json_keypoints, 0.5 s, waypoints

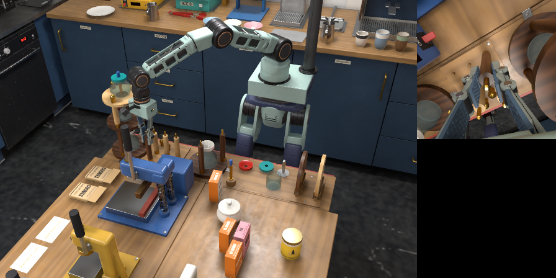R 578 -377 128, 0 0 -100, -24 -97 0, 20. Base. Camera 1775 402 1172, -74 -31 -60, -37 93 -3
{"arm": {"points": [577.4, -377.0, 247.7, 582.6, -357.8, 127.7, 573.1, -396.7, 127.7]}, "base": [0.0, 0.0, 0.000]}

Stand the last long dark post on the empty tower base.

{"arm": {"points": [578.4, -361.6, 287.8, 578.8, -346.0, 167.7, 579.0, -377.6, 167.8]}, "base": [0.0, 0.1, 0.000]}
